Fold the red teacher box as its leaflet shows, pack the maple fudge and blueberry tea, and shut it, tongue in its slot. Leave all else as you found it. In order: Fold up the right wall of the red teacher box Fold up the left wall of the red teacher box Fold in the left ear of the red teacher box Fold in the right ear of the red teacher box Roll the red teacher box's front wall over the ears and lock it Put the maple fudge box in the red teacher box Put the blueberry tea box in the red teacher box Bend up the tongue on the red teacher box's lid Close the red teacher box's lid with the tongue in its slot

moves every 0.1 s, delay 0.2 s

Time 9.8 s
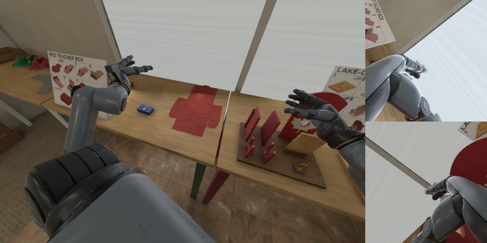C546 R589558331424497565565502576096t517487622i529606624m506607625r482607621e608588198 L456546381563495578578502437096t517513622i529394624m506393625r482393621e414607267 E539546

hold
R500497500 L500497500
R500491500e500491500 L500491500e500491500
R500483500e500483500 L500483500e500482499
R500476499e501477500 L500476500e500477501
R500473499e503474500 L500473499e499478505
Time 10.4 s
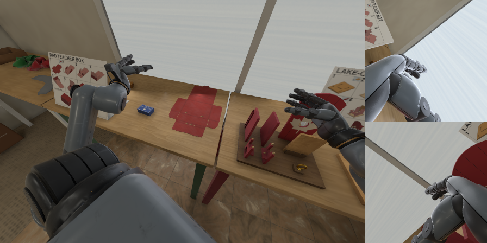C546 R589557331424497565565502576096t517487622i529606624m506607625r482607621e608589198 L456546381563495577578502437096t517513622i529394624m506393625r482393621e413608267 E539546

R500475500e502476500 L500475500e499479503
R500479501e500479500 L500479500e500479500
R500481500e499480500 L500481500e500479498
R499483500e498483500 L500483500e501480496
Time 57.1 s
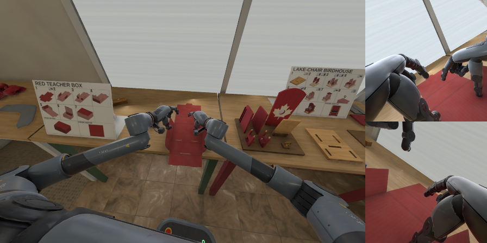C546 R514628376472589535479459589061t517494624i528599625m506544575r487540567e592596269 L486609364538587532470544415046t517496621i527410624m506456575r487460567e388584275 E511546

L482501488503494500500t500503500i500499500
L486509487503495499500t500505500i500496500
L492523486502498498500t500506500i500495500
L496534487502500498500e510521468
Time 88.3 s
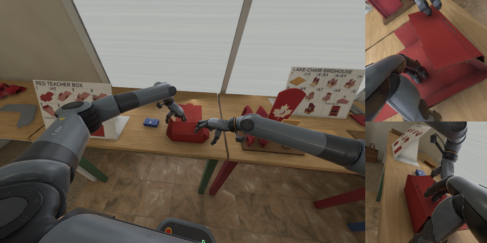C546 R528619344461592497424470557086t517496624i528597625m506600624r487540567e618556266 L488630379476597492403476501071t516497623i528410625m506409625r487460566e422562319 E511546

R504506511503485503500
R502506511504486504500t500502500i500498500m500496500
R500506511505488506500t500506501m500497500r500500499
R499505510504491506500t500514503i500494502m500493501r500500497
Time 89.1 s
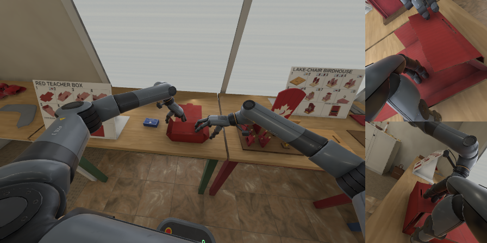C546 R528621351453588494414456525067t517510626i528591627m506597625r487540564e609572273 L488630379476597492403476501070t516496623i528410625m506409625r487460566e422562319 E511546

R498502502500502500500t501514496i499488498m500481497r500500497 L503510499t501477499i499512500m500510500r500500497
R497501502500503501500t501513495i499484496m500481497e502497499 L501510499498500504500t501474497i499512500m500509500
R496501502500503501500t500499498i500494498m500490499r500500501 L499509500498500504500t501482497i499511499m500509499r500500497
R495501502500502500500t499488501r500500505 L497509500499500504500t501493499i499507500m500505500
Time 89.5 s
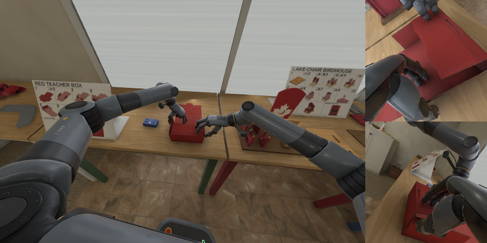C546 R527621351452588496415455527033t518531623i526578626m506582624r487540561e608572272 L490631379475596491403475502045t517480623i527418624m506419623r487460564e423562319 E511546

R494502502500502500500t498477502i501512501m500508502r500500506 L498508500499500504500t500502500i500502500m500501500r500500501
R494501502500503501500t499487501i500504500m500503502 L500507500t499510502i500496501m500496502r500500503
R496501502500504501500t499488500i501507500m500508501 L501507500500501503500t499513501i500495501m500495502r500500504
R497501502500504500500t500497500i500501500m500502501r500500501 L501507500i501494501m500493502r500500503
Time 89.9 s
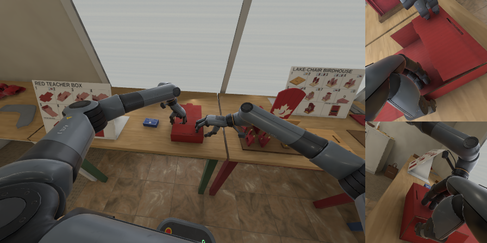C546 R525621351451587498416454530043t517519623i526578625m506579624r487540565e609571272 L490632379471595490404472503031t518474622i526426624m506426623r487460563e426562320 E511546

R496502502500504500500 L501507500t500506500i501492501m500492502
R496502503500503501500 Li501491501m500491502
R498502502 Li501490501m500490502
Rm500499500 Li501489501m500489503
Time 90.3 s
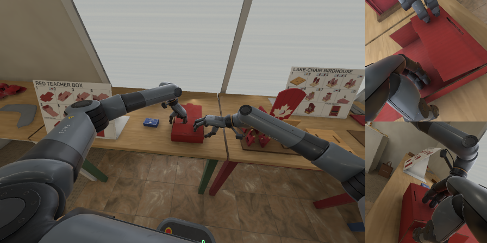C546 R523620352451587502419453535051t517513623i527580625m506582625r487540567e610571271 L491632379470595491405470503043t517485623i526426624m506426623r487460566e427562321 E511546

L501508500499500501500i501488501m500488503
Li501487501m500487503
R501502502 Lm500486503
Li501486501m500485503
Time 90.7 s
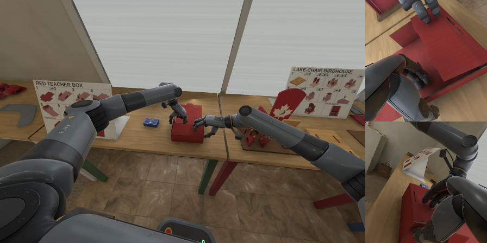C546 R523620352450587502419453535051t517513623i527580625m506582625r487540567e610571271 L491632379470595491405470503044t517486623i526425624m506425623r487460567e427562321 E511546

R501502502500501500500m500499499 L502509500t500497500i501494501m500493502
Rm500498499 L503509500
R501503502499501498500 L504510500t500498500i501494501m500493503
R501504504497504494500 L503509500i501492501
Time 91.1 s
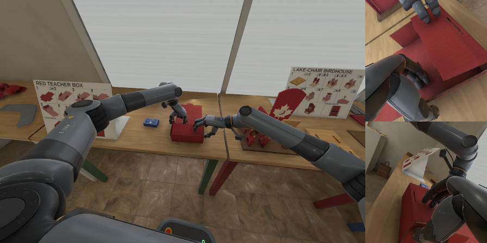C546 R523620352450587503419452535052t517513623i527580625m506582625r487540567e611571271 L491631379470595491405470503044t517485623i526425624m506425623r487460567e428562321 E511546

R499505505495507491500 Lt500499500m500490503
R499505505494509490500m500498500 L499509499i501490501m500489503
R499506505494509490500m500498500e499471512 Li501489501
R499506506494509490500 Lm500488503
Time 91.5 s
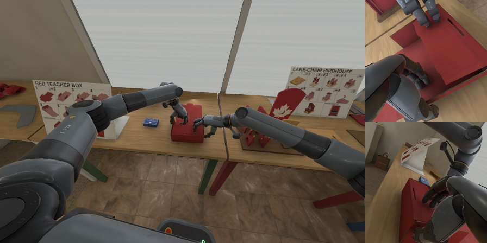C546 R523622353459591501418462543051t517513623i527580625m506581624r487540567e611567272 L492632379470595491405470503041t517484623i526426624m506426624r487460567e428562321 E511546

R499505506494509490500 Li501489501m500488503
R499506505493508489500 Li501488501m500487503
R499506504494506490500m500501500
R499504503496503495500 Li501488501m500487503
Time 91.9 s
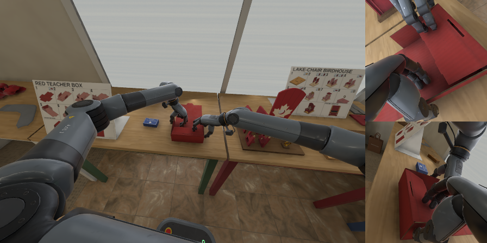C546 R523624354473596497420479556050t517513623i527581625m506579624r487540567e610555277 L491631379470595491405470503042t517483623i526425624m506425624r487460567e428562321 E511546

Li501488501m500487503
Li501488501m500487503
Lm500486503
hold
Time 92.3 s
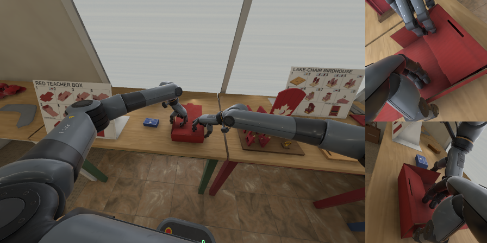C546 R523624354479598494421487560051t517513623i527581625m506580624r487540567e607550281 L491631380470595491405470503043t517483623i526424625m506424624r487460567e428562321 E511546

Li501488500
R501503501500501499500t500497500i500503500m500503500 Li501488500m500486503
R502503500500503498500
R502503498500505498500t500495500i500505500m500505500
R502503498500506498500i501505500 Lm500485503
R501503497500507498500t500497500i500505500m500504500e502492498
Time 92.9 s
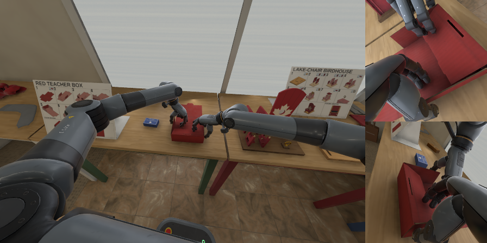C546 R523624354480598495423487562055t517511623i527583625m506582624r487540567e608549280 L491631380470595491405470503043t517483623i526423625m506424624r487460567e428562321 E511546

R501502496500508498500t500496500i501506500m500504500
R500503495500510497500m500504500
R499504494500514497500t500495500i501505499m500504500
R497503494500517498500i500504500 Lm500485503
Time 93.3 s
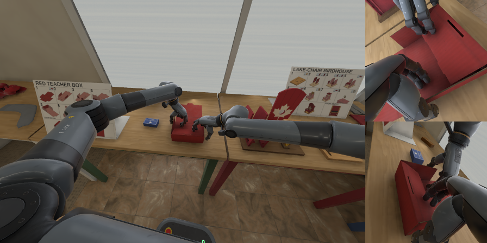C546 R524624352483598497429489570064t516507623i527589625m506587624r487540567e609546279 L491631380470595491405470503044t517483623i526423625m506424625r487460567e428562321 E511546

R496503496501517498500i500502500
R495503498501516498500t500501500i500498500m500500501 Li501490500m500484503
R494503500501516498500t501508500i499493500m500496500r500500499
R494503501501515498500t501516500i499490501m500492500r500500497
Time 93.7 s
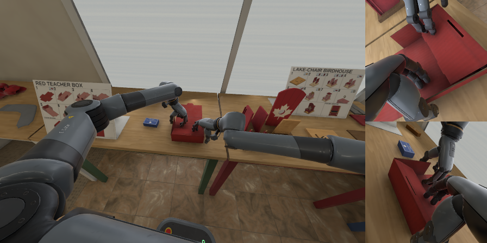C546 R523625350486599502446491584074t516503623i528595624m506591624r487540567e612555275 L491631380470595491405470503044t517483623i526422625m506424625r487460567e427562321 E511546

R495503502502514498500t501526498i499486501m500487499 Li501491500
R495503502501514498500t501524497i499485500m500486498r500500497
R495503503500514498500t501522496i499483499m500486498r500500497 Li501492500
R495503503500514498500t499488501i500496500m500499501r500500502 Lm500483502
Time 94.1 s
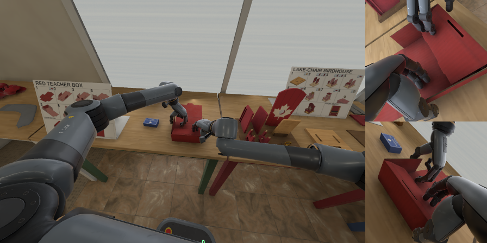C546 R520625349490599507466490593052t517517623i527587625m506585624r487540564e610563275 L491631379470595491405470503044t517483623i526422625m506424625r487460567e428562321 E511546

R495503503499513497500t500485502i500498500r500500504e486506512 L501511499
R495504504498513497500t501487501i500497500m500501502 Li501493500
R495504505498513497500t500496501m500499501
R496504505497513497500t500504500i500499500m500496500 Li501494501
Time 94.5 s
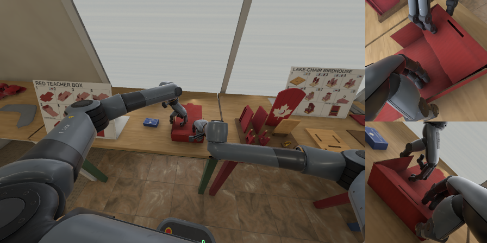C546 R518625350495599510485490598042t517519623i526578625m506578624r487540565e605567279 L491631380470595491405470503044t517483623i526421624m506424624r487460567e427562321 E511546

R497505505493510498500t500508499i500499500m500498499r500500499 Lm500483503
R499505505490507500500t500508499i500499500m500498499r500500498 Li500495501m500482503
Rr500500497
hold
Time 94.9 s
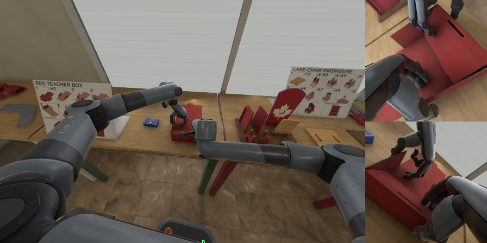C546 R516625351500600505503495600042t517518624i526576625m506576625r487540567e598569285 L491631380470595491405470503044t517483623i526422625m506423624r487460567e428562321 E511546

Rt500498501i500499500m500499501r500500502
Rt500497501 Li500496500
hold
Rt500499500
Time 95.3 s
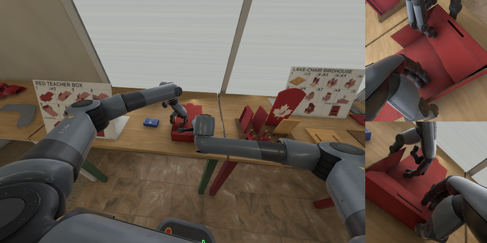C546 R516625351500600500506500600037t517521623i526575625m506575624r487540564e597569286 L491631380470595491405470503044t517483623i526422625m506423624r487460567e428562321 E511546

R501504502499500500500 Li500496501
R500505502495501500500
R499507502490501500500t500503500i500498500 Li500497501
R499508502487501501500t500505499m500498500
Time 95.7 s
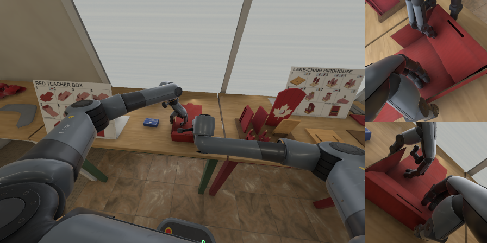C546 R516626351500600500506500600039t517519624i526575625m506575625r487540567e597569286 L491631380470595491405470503044t517483623i526422625m506423624r487460567e428562321 E511546

R499508501487500501500t501508498i500497499m500497499r500500498 Lm500482502
R499508501488500501500t501507498i500496499m500496499r500500497e493495506
R499508501489500501500t500505499 Li500497500
R500506501491500501500
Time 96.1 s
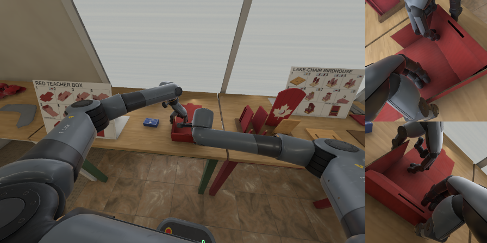C546 R515628351499599484507516599033t517523623i526573624m506574624r487540567e594569288 L491631379470595491405470503044t517483623i526422625m506423625r487460567e428562321 E511546

R500506500493500500500
R500507499494500500500
R500508498495499500500
R500509497494499500500
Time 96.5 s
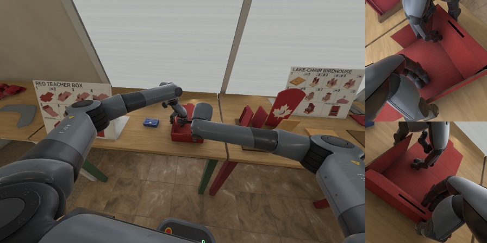C546 R515629351498596473507527596030t517525623i526571624m506573624r487540564e591567290 L491631379470595491405470503044t517483623i526423625m506423624r487460567e428562321 E511546

R500510497494499500500
R500510497493499501500 Li500498500
R500510496493500501500 Lm500482503
hold
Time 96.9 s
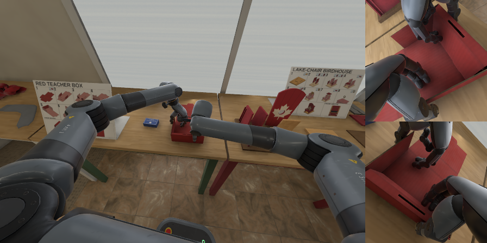C546 R515629351498595468506532595032t517524623i526572624m506573624r487540564e590567291 L491631379470595491405470503044t517483623i526422625m506423624r487460567e428562321 E511546

hold
R499511496
Lm500481503
hold
R500510495496499500500 Li500499500
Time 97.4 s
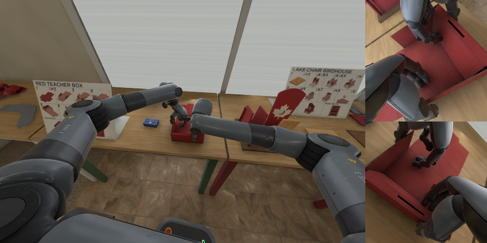C546 R515629351497594465506535594033t517524623i526573624m506574623r487540564e590567291 L491631379470595492405470503044t517483623i526422625m506423624r487460567e428562321 E511546

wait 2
R500509497
R500508498497500499500
R500506498498500499500
R501505499
R501504500498500500500
R501503501499500500500
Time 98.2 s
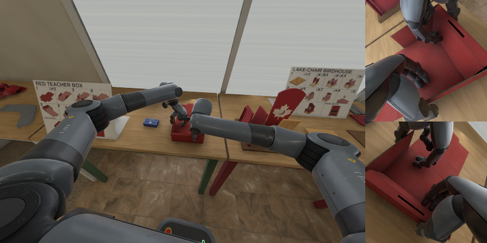C546 R515629351498594465507535594033t517524623i526573624m506574624r487540564e589567291 L492631379470595492404470503044t517483623i526422625m506423624r487460567e428562321 E511546

R501503500
R501503499498500500500 Li500500501m500481504
R501504499
R501505498
R501505498498500500500
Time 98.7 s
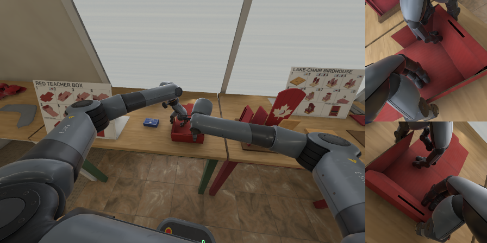C546 R515628351498594465507535593032t517524623i526573624m506574624r487540564e590567291 L492631379470595492404471503044t517483623i526423625m506423624r487460567e428562321 E511546

Li500500499m500480503
hold
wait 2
R501504498499499500500
R501502498
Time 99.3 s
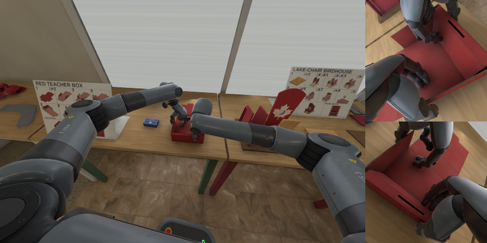C546 R515628350498594465507535593032t517525623i526573624m506575624r487540564e590567291 L492631379470595492404471503043t517483623i526423624m506423625r487460567e428562321 E511546

R501501498500499500500
R500501498
R500501499500500500500t500502500m500495499 Lm500479503
hold
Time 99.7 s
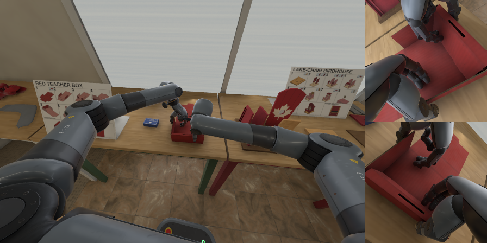C546 R515628350498594466505534594031t517526623i526574624m506575625r487540564e590567290 L492631379470595492404471503043t517483623i526423624m506424625r487460567e427562321 E511546

hold
hold
hold
R501501501500500499500t500501500i500498500m500498500
R501502502501501499500t500499500i500500501m500501500 Lm500478502
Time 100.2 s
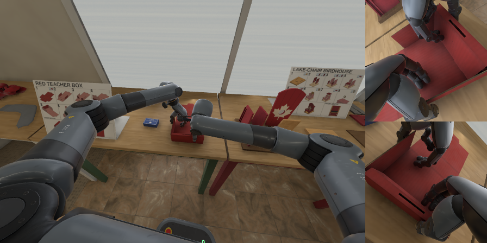C546 R515628349498594466506534594030t517527623i526573624m506574624r487540564e590567290 L492631379470595492404471503043t517483623i526423624m506424625r487460567e427562321 E511546

R501502502501502500500i500501500
R501502502501502500500t500498500i500501500m500502500
Rt500499500
R501503502500500500500t500500501m500499500r500500503
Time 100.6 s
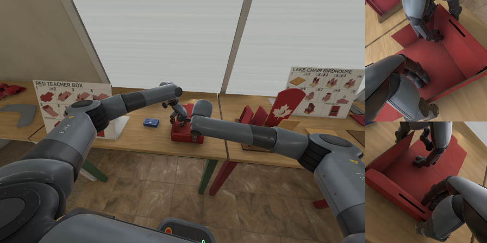C546 R515628350498595468508532594032t517526623i526575625m506575625r487540564e590567291 L492631379470595492405470503044t517483623i526423624m506423624r487460567e428562321 E511546

Rt500503501m500499500
Rm500499500
R500502501499499500500t500500499 Lm500479503
R500502500498499500500t500505498i500497499m500496499r500500499
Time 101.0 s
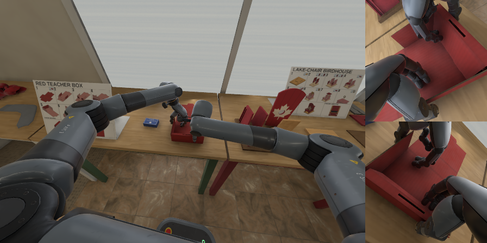C546 R515628350498595468508532595033t517526624i526575625m506575625r487540566e591567290 L492631379470595492405470503044t517483623i526423624m506423624r487460567e427562321 E511546

Rr500500498
R500502500499499500500t500505499i500496500r500500497
hold
R500502500498499501500i500496500m500495499
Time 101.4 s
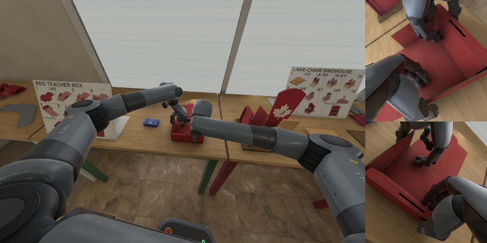C546 R515628349498594467507533594030t517528623i526575624m506575624r487540565e590567290 L492631379470595492405470503044t517483623i526423624m506423624r487460567e427562321 E511546

Lm500478503
R499502500r500501499
hold
hold
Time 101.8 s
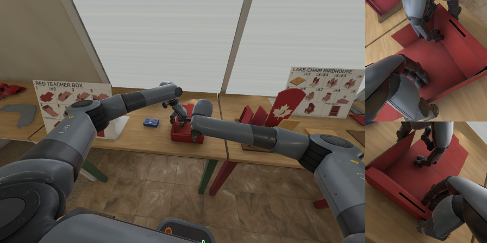C546 R515628349498594466506534594030t517528623i526575625m506575624r487540564e591567290 L492631379470595492405470503044t517483623i526423624m506423624r487460567e427562321 E511546

hold
R500502500500498500500
R500501499500497500500
R500501499500497500500m500496499
R500501499500497500500
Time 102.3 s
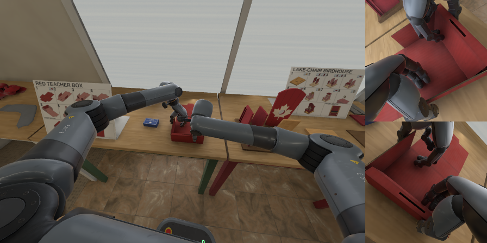C546 R515628349498594467505533594029t517529623i526575625m506575624r487541563e591567290 L492631379470595492405470503044t517483623i526423624m506423624r487460567e427562321 E511546

R500500500501497500500t500503499i500495499
R500500500501497500500t500504499i500494499m500497499
R501500500501497500500t500505499m500497499r500500499
R501500500501497500500t500506499i500494499m500496499
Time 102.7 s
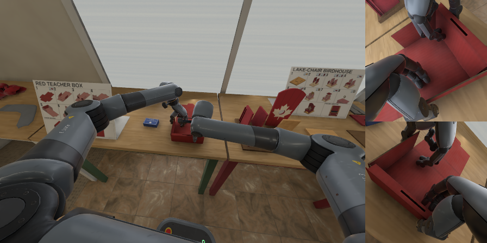C546 R515628348500595468501532595027t517530623i526574625m506573624r487541563e592567290 L492631379470595492405470503044t517483623i526423624m506423624r487460567e427562321 E511546

Rt500506499i499493499 Lm500479503
R501500501500498500500t500507498i499492499m500496500r500500499
R501500501500498500500t500509498i499492499m500496500
Rt500510497i499491498m500496499r500500499
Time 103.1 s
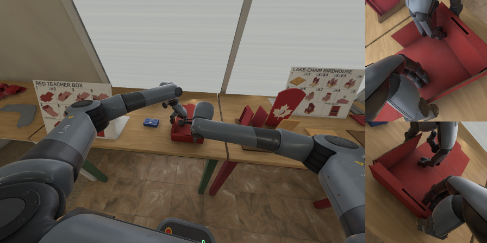C546 R515628347501595470498530595024t518532622i526573624m506571623r487541562e593567289 L492631379470595492405470503044t517483623i526423624m506423624r487460567e427562321 E511546

Rt500511497i499491498m500495499r500500499
Rt500512496i499490498m500494498
Rt500513496i499490498r500500499
Rt501513496i499490498m500495499
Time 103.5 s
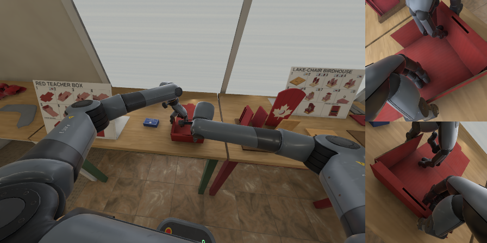C546 R515627347502596471496530595020t518533622i526571624m506569624r487541561e593567289 L492631379470595492404470503044t517483623i526423624m506423624r487460567e427562321 E511546

Rt502513496i499491498m500496500
Rt502514495m500496499r500501499 Li500500501m500480504
R500502503499501501500t502515495i499489498m500495499
R500502503497502501500t502517494i499488497m500494498r500501499
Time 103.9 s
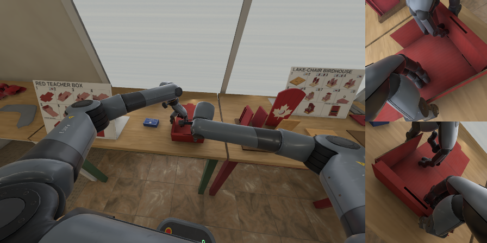C546 R515627347502595470496530595014t517536622i525568624m506565623r487541560e593567289 L492631379470595492404470503044t517483623i526423624m506423624r487460567e427562321 E511546

R500503503496503500500t502518493m500493498r500500499
R500503503496503500500t502520492i499487496m500492497
R500503503496503500500t503521492r500500499 Lm500479503
R501503503496503500500 Li500500499
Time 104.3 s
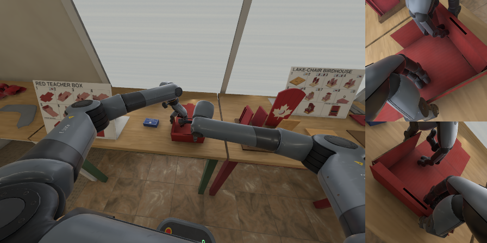C546 R515628347500595467500533595013t516536622i525567624m506565623r487542559e592567289 L492631379470595492404470503043t517483623i526424625m506423625r487460567e427562321 E511546

Rt504522491i499486496m500490497r500500499
Rt504523490
Rt505524489i499485495m500489496
hold
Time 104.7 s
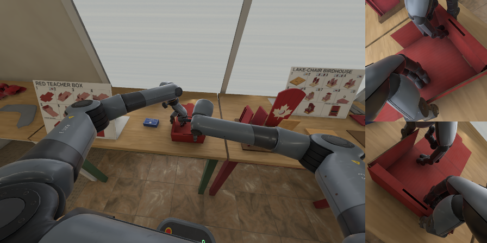C546 R515628348499593465503535593013t516537622i525567624m506566624r487542558e591567290 L492631379470595492404471503043t517483623i526424624m506423625r487460567e427562321 E511546

Rr500501499
hold
hold
Lm500479502
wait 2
Rt505522492i499486496m500490497
R501502503500501500500t504520492i499487496m500491497 Lm500479503
Rt502510497i500493499m500495499
Rt500500499i500501500m500501500
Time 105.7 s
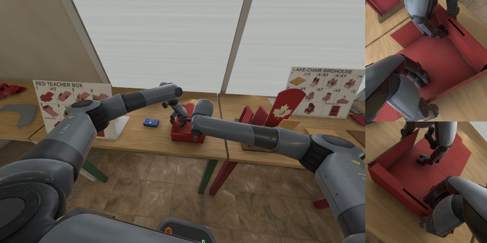C546 R515628348499594465503535594012t516537622i525566624m506566624r486543557e591567290 L492631379470595492404471503044t517483623i526424624m506423624r487460567e427562321 E511546

hold
R500503504t500499500i500501500m500502500
R500502503500500500500t500499500i500502500m500502500
R501502503m500502500
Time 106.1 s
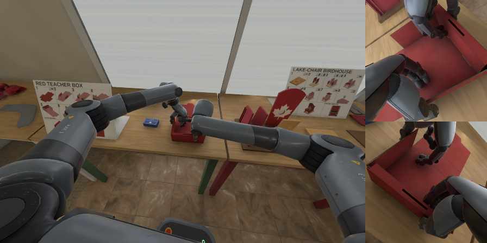C546 R515628348499594465503535594016t516534622i525568624m506566624r486543557e591567290 L492631379470595492404471503044t517483623i526424624m506423624r487460567e428562321 E511546

Ri500501500m500500499
Ri500498500m500498500
R500501502
hold
Rt500502499
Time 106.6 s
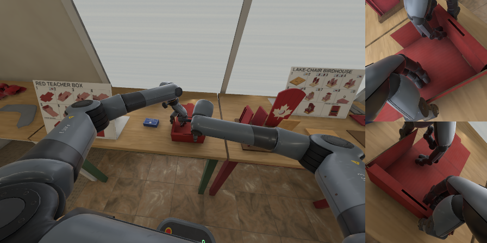C546 R515628348499594466503534594019t516533622i526569625m506567623r486543557e591567290 L492631379470595492404470503044t517483623i526424624m506423624r487460567e427562321 E511546

R500500502501500500500t500499499i500502500m500502500
R500499501502500500500
R501497501503500500500t500495500i500504500m500504500r500499501e505495499
R501495500505499500500t501490501i500504500m500505500r500499505
